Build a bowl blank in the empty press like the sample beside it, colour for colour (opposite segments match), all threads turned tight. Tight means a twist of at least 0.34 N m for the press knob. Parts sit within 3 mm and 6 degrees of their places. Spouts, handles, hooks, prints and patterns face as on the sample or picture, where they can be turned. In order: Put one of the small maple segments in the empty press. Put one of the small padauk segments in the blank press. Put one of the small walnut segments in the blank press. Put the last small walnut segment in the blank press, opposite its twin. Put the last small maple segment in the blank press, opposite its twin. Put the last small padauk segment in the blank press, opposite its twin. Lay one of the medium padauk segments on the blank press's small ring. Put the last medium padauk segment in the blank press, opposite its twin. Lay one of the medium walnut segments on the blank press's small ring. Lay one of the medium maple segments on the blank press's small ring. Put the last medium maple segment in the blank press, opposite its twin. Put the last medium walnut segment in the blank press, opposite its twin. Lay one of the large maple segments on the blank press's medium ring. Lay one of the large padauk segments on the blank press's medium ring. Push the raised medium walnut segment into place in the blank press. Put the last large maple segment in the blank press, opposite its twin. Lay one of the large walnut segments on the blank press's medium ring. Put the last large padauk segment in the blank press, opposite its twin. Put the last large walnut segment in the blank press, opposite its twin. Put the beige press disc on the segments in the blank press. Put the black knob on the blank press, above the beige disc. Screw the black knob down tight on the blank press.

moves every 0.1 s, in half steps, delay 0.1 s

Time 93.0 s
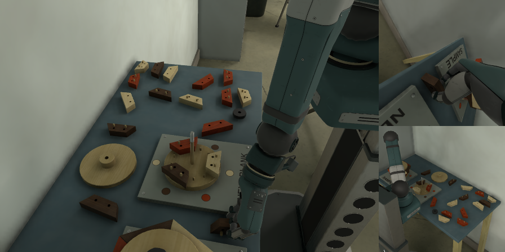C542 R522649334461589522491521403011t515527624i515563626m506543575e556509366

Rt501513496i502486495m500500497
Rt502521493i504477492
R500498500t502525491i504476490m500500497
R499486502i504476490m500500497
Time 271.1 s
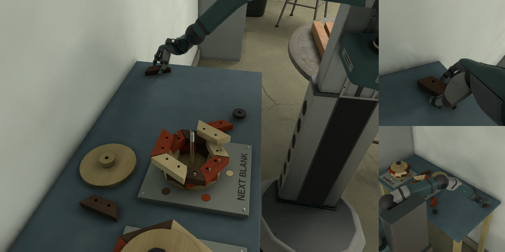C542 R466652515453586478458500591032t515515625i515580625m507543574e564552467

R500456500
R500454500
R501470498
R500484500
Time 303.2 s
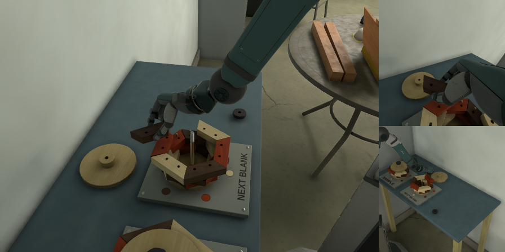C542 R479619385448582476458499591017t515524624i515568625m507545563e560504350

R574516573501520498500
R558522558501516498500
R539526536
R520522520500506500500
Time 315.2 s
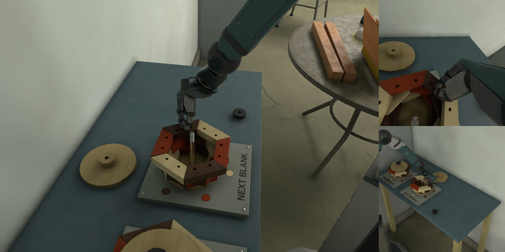C542 R496629398487594468456524586000t513537623i519547622m507544569e564505359

R497508505i500508503
R496510507t501513496i501498500
Rt503524491i502488495m500500499
R498510503t504529488i503483492m500500497
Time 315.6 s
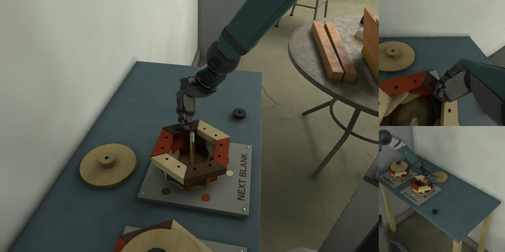C542 R496629398487594468456524586000t513536624i520547622m507544568e564506359

Rt504529488
Rt505529488i504484491m500500497
R499508502500500500500t505530488i504484491m500501498
R501504498i504483491m500501498
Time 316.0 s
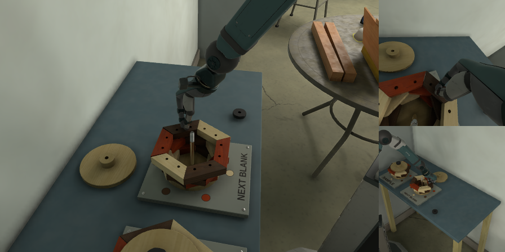C542 R496629398488594468456524586000t512538624i518544622m507544565e563506359

R503498495t506530488m500501498
R503492492i504482491
R504486490i504481490
R503480492t507519493i503487494m500501498
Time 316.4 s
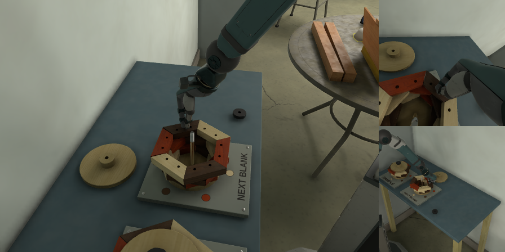C542 R496628398488594467456524586000t509542623i518546623m507545563e564505359

R499476497500498500500t507507498i501499499m500501497
R494474498t506495502i500509504
R483474496503494499500t505495502m500499502
R453480489509480501500m500498505
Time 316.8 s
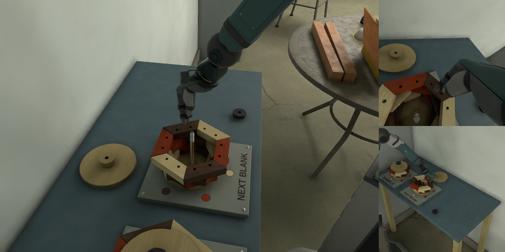C542 R496623397488594467455524586000t508550621i519542622m507546560e566502357

R417490481514464500500i501505502m500498505
R387502473519454500500m500499504
R373512469523450501500t504497501m500500503
R369522467525448502500
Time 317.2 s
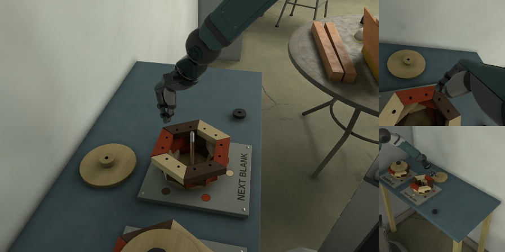C542 R481621394495596474437517576000t509549621i520543623m507544566e560506355

R371532465524450503500t503496501i501506502
R377544467524454503500t502488503i500513505m500500502
R389556470523460505500t502473503i500527506m500499505
R416564475517470504500t501465502i499535503m500500506
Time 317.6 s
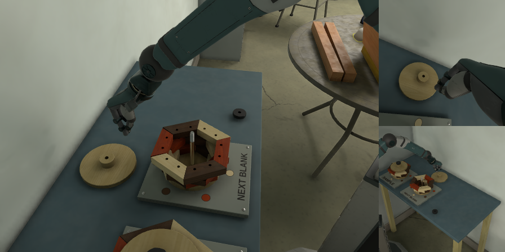C542 R455627388501600490414506551000t509546621i520547624m507544568e547523353

R444564483512480503500t502474500i498526499
R472552492507490504500t502486500
R489536495t502495500i498505499
R497518498i498501500
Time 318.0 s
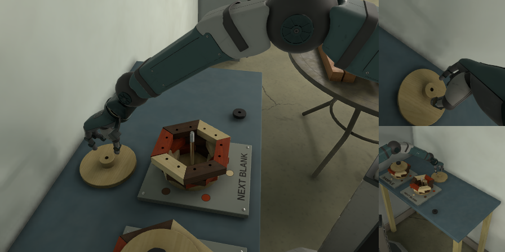C542 R442639385501600500407501536035t512513623i519581626m507544574e539539352

R498506499500500500500t501500501i498500500
Rt502500501
hold
hold
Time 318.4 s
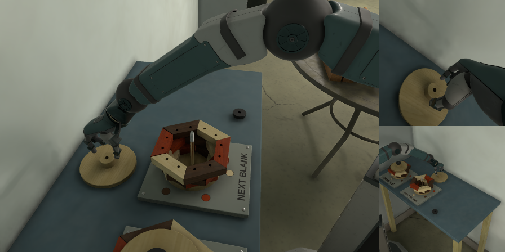C542 R441642385500600500407500536037t513511624i516582626m507544574e539541352

R502510501t501501500i499499499
R502520501t501505500i499498499
R500526500i499496499
R498524499t500504500i500495500
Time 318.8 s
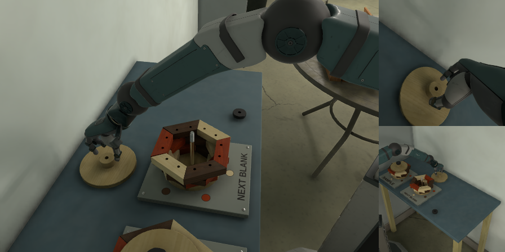C542 R441644385500600500407500536034t515514624i515580625m507544574e538543352

R501522498t500504500i500495500
R501516498t500504500i500495500
R500510500t500504500i500495500
R500504500t500504500i500495500
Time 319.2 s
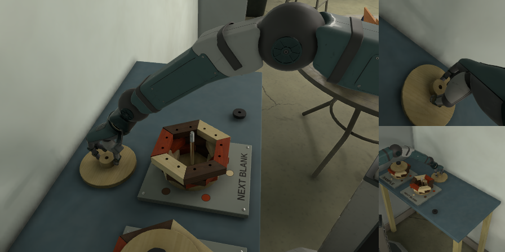C542 R441648385500600500407500536026t515519624i515575625m507544574e538546352

Rt500504500i500501500
Rt500507499i501493499
Rt502521494i503478494m500499498
Rt503534488i505465487m500500497
R500498500t503537486i505463485m500500497
R500486500t503538485i506462484m500500497
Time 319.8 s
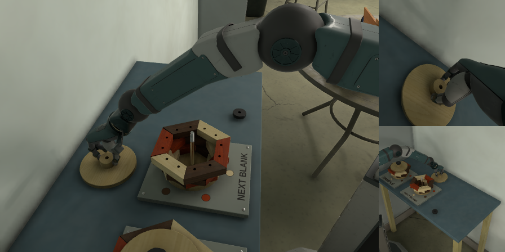C542 R441649385500600500407500536020t516522624i515572625m507544572e538547352

R503466499m500500497
R510436499t505537485m500500497
R520408498m500500497
R543390496500502500500
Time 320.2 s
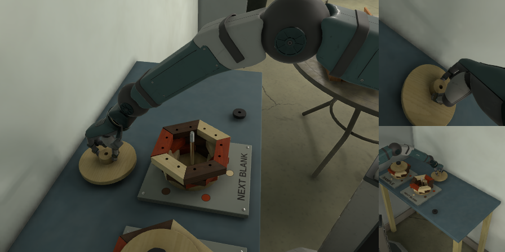C542 R442642385500600500407500536020t514523624i516572625m507544568e539541352

R565386494m500500497
R588396492500504500500
R605410491498506499500
R620430491499508497500m500501498
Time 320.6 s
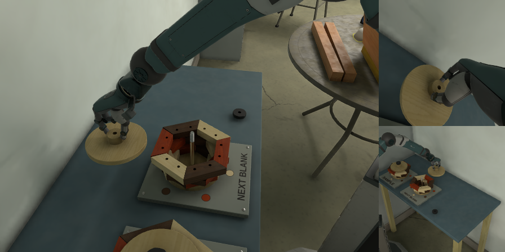C542 R454620384499600500407499538020t516523624i515572625m507544565e549516349

R627446491499508497500
R632462489499508497500
R630474490499510497500
R612490491499508497500
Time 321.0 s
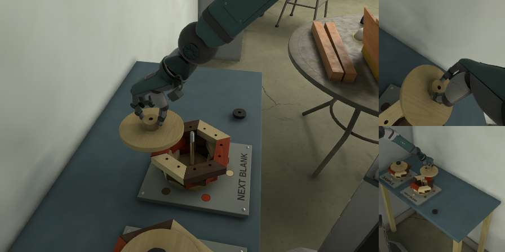C542 R480608381499600500410499543020t516523624i515572625m507545563e567496345

R591500494499508497500
R560508498
R535510501499504497500
R516508501
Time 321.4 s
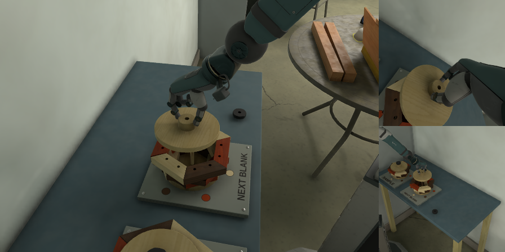C542 R499608379500600500412500547020t516523624i515572625m507545563e577489342

hold
hold
hold
R500498500504494500500
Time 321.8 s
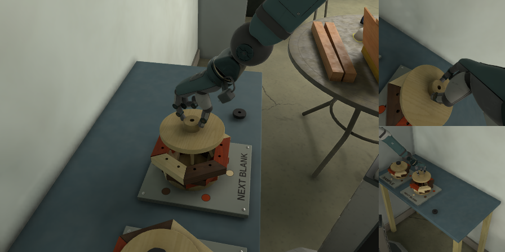C542 R501609379500600499412501548020t516523624i515572625m507545563e578488342

R501498498507490500500
R501504498506492499500
R501514498
R500524500
